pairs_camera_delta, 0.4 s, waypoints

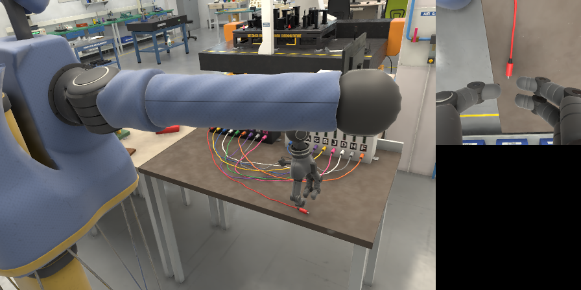R 310 193 1109, 21 91 37, 65 -41 64, 21, tips 0 -22 159, 15 21 160, -15 21 160. Base. Camera 779, -10 -88 -47

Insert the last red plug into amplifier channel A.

position x=-1 y=+6 z=+6 rotation rx=-0.2 ry=-0.6 rz=-0.3 grip=-3 thumb thumb_x=+0 thumb_y=+3 thumb_z=-2 index index_x=+0 index_y=-4 index_z=-1 middle middle_x=+0 middle_y=-3 middle_z=-1 | base forward=+0 left=+0 turn_left=+0.1
